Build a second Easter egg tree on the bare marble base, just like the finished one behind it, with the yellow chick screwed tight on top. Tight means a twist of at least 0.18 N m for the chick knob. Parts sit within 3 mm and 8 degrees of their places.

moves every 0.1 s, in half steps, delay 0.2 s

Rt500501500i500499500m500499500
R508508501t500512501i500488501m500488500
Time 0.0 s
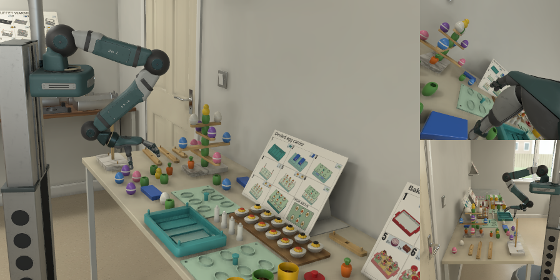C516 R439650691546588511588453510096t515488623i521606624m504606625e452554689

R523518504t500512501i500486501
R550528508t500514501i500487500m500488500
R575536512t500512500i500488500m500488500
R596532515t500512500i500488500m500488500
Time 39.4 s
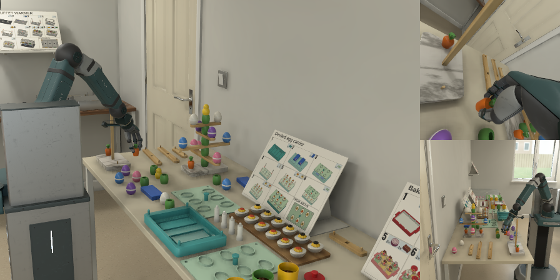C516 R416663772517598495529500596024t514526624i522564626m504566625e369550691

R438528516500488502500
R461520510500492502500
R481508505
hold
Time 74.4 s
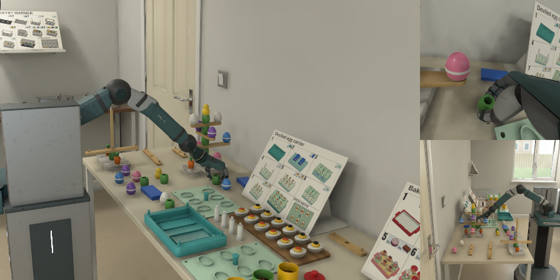C516 R513682732506590542599500487032t515521625i521570626m504567626e417581684

R494460501500498500500t501509498m500498499
R475442508500496500500t501509498i499494498m500497499
R452434516500494500500
R429438525500492500500
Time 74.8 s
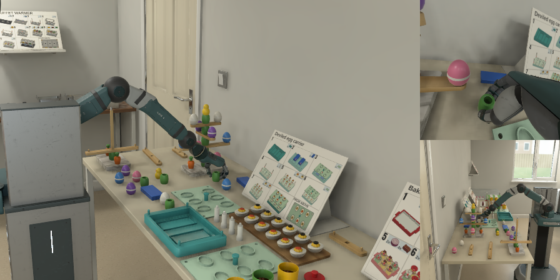C516 R512677732505591542599500488030t515524624i521569626m504568625e415579684

R412442532500488500500t501510498i500493498
R406446533498488500500t501511498i500492499m500497499
R404448535498488502500t501513497i500491498m500496499
R404448535500486502500
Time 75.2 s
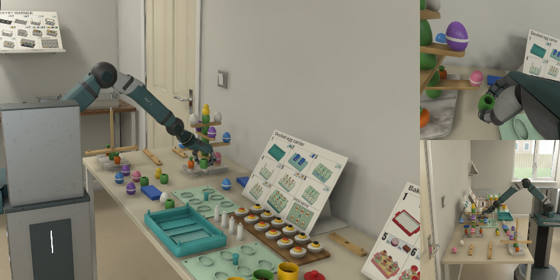C516 R496664737503591542600499495029t515524624i521568625m504568625e404566683

R405446537500486502500
R405444539500486502500
R405444541500484502500
R406446545500482500500
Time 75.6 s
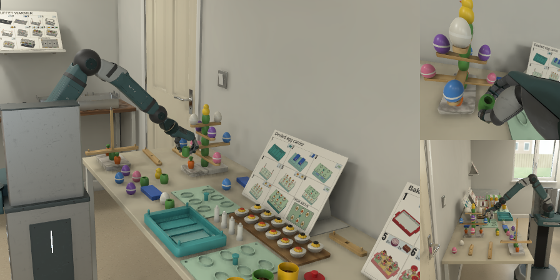C516 R476652744499591542600499504029t515524624i521568625m504568625e390554681

R407450549500482502500
R407452553498482502500
R407452555498480502500
R408452557500480500500
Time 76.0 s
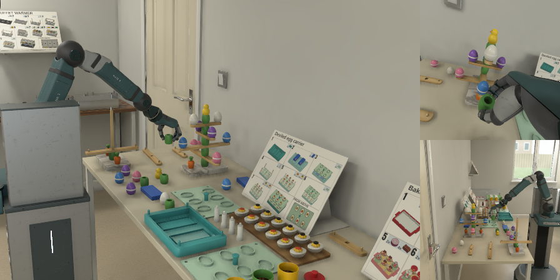C516 R457641752494591542599499516029t515524624i521568625m504568625e376547677

R408450559500480500500
R406452559500478502500
R406452557500478502500
R406452557500478502500
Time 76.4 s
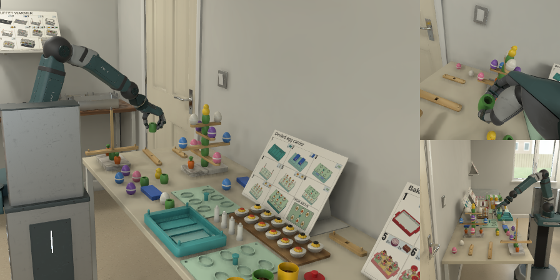C516 R438631763488591540595499531029t515524624i521568625m504568625e366543674

R406450557500478500500
R406450557500478500500
R406452557500478502500
R406452557500478502500
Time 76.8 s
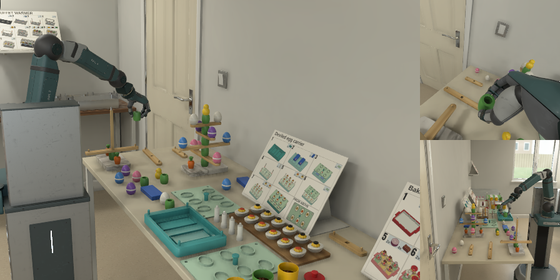C516 R419621774482591537589499545029t515524624i521568625m504568625e359541671

R406458557500478502500
R411466555500480500500
R421478549502482500500
R437490538502486502500
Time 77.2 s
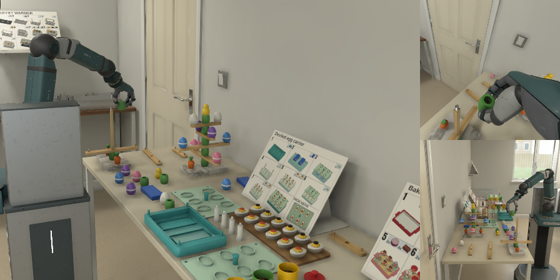C516 R400612784476591534581500559029t515524624i521568625m504568625e356541670

R456496527500490502500
R476498514
R489498506
hold
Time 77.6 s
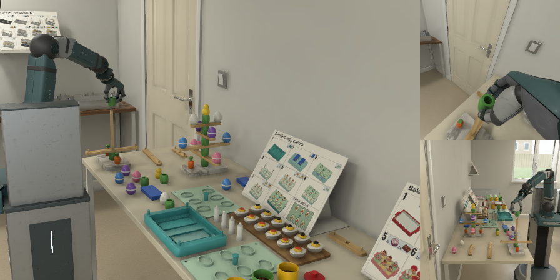C516 R389610791473591531575500566029t515524624i521568625m504568625e355541672

hold
R498504502
R498510502
R500518502
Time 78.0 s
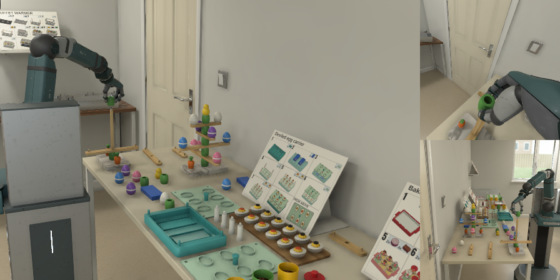C516 R388609792472591532575500566029t515524624i521568625m504568625e355541673

R500526500
R500530500
R500534500
R500546500
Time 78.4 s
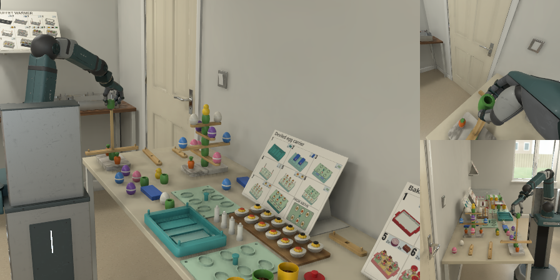C516 R388614792472591532575500566029t515524624i521568625m504568625e355542674

R500562500
R500574500
R500586500
R500590500
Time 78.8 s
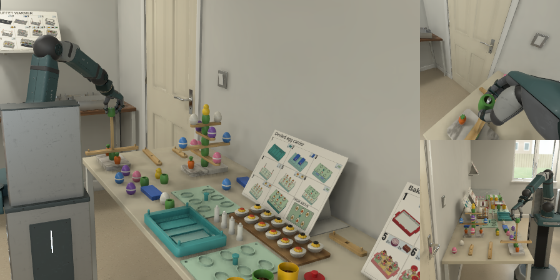C516 R388625792472591532575500566029t515524624i521568625m504568625e356542677

R500588500t502512498
R500588500
R500588500
R500582500
